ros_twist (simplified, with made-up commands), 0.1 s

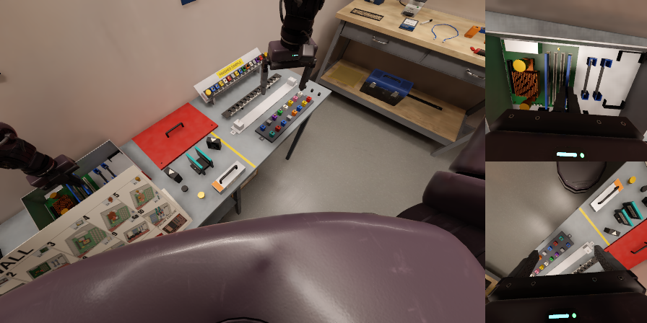R 536 -202 339, 0 0 -100, 0 100 0, 110. L 457 562 77, -1 0 -100, 66 -75 0, 3. Base. Camera 122 -8 669, 48 -8 -87, -17 -99 0

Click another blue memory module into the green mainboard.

right_twist: {linear: {x: 0.000, y: 0.000, z: 0.000}, angular: {x: 0.00, y: 0.00, z: 0.00}}
right_gripper: {position: 0.110}
left_twist: {linear: {x: -0.003, y: 0.002, z: -0.012}, angular: {x: 0.00, y: 0.00, z: 0.00}}
left_gripper: {position: 0.000}
cmd_vel: {linear: {x: 0.000, y: 0.000}, angular: {z: 0.00}}
